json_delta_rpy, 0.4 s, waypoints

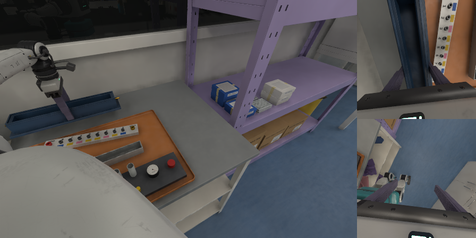R 308 -313 406, 0 0 -100, 0 -100 0, 128. L 226 764 98, -1 1 -100, -38 -92 0, 74. Base. Head 40 42. Camera 135 57 529, 57 47 -67, 64 -77 0

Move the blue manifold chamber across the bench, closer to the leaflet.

{"right": {"position": {"x": -1.0, "y": -3.3, "z": -1.1}, "rotation": {"roll": 0.2, "pitch": -0.1, "yaw": 0.0}}, "left": {"position": {"x": -22.6, "y": -66.6, "z": 17.8}, "rotation": {"roll": -0.2, "pitch": -0.7, "yaw": -0.1}, "grip": 0.50}, "base": {"forward": -0.3, "left": -0.1, "turn_left": 0.0}}
